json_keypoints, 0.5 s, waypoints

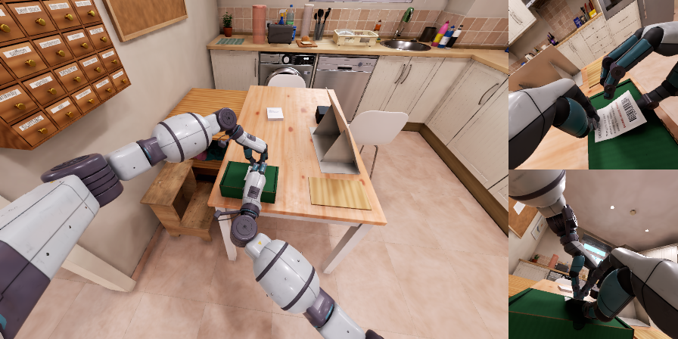R 723 69 866, 86 0 -51, 49 -27 83, 45, tips 23 23 153, 30 88 155, 6 88 154. L 813 76 839, 0 -7 -100, -13 99 -7, 0, tips 21 -56 151, 30 -66 155, 6 -62 153. Base. Head 7 45. Camera 203 10 1427, 70 9 -71, 12 -99 0
{"right": {"points": [619.1, 68.6, 926.3, 706.8, 77.5, 838.7, 738.4, 60.3, 892.4], "thumb": [23.0, 23.2, 153.1], "index": [29.5, 88.2, 154.7], "middle": [5.9, 88.3, 154.2]}, "left": {"points": [812.9, 83.6, 958.6, 811.9, 85.6, 838.2, 814.6, 65.9, 839.5], "thumb": [20.6, -55.7, 151.4], "index": [29.9, -66.0, 154.6], "middle": [6.3, -62.0, 153.2]}, "base": [0.0, 0.0, 0.000], "head": [0.125, 0.790]}

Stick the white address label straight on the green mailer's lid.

{"right": {"points": [570.1, 70.6, 928.1, 658.5, 79.0, 842.1, 688.0, 63.2, 891.5], "thumb": [22.0, 28.2, 153.1], "index": [29.4, 87.6, 154.7], "middle": [6.1, 88.2, 154.0]}, "left": {"points": [813.1, 84.0, 953.6, 812.5, 86.2, 833.2, 815.1, 66.5, 834.4], "thumb": [24.5, -75.6, 143.0], "index": [28.9, -50.1, 148.0], "middle": [6.4, -56.9, 150.0]}, "base": [-0.1, -0.1, 0.000]}
